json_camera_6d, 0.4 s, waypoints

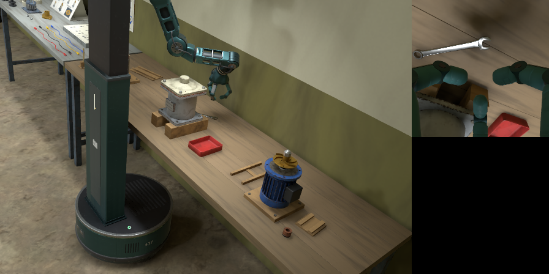R 51 -194 2049, -14 85 50, 58 48 -66, 34, tips 0 -26 137, 22 12 137, -22 13 136. Base. Camera 986, 13 -85 -51
{"arm": {"position": [0.051, -0.194, 2.049], "rotation": [0.804, -0.203, 0.558, 0.579, 0.481, -0.658], "gripper": 0.034, "thumb": [0.000, -0.026, 0.137], "index": [0.022, 0.012, 0.137], "middle": [-0.022, 0.013, 0.136]}, "base": [0.000, 0.000, 0.000]}

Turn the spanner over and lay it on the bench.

{"arm": {"position": [-0.004, -0.144, 2.114], "rotation": [0.722, -0.277, 0.634, 0.680, 0.458, -0.573], "gripper": 0.034, "thumb": [0.000, -0.025, 0.137], "index": [0.021, 0.013, 0.137], "middle": [-0.022, 0.013, 0.137]}, "base": [0.000, 0.000, 0.000]}
